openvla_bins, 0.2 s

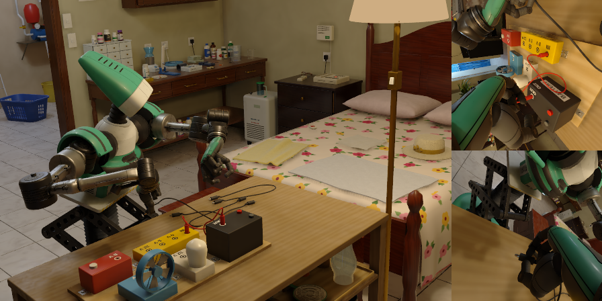R -243 199 1806, 23 86 45, -39 -34 85, 1, tips 19 37 106, 18 60 107, 6 45 62, -10 43 56, -22 42 50. L -4 96 1738, 56 79 -27, 80 -42 43, 11, tips 18 -28 106, 17 -65 108, 7 -43 74, -10 -40 66, -21 -39 60. Camera 815, -5 -95 -31

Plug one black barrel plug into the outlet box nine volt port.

135 129 109 137 128 100 0 128 128 128 128 128 128 128 128 128 128 128 128 128 128 128 126 131 127 130 127 128 29 128 128 128 128 128 128 128 128 128 128 128 128 128 128 128
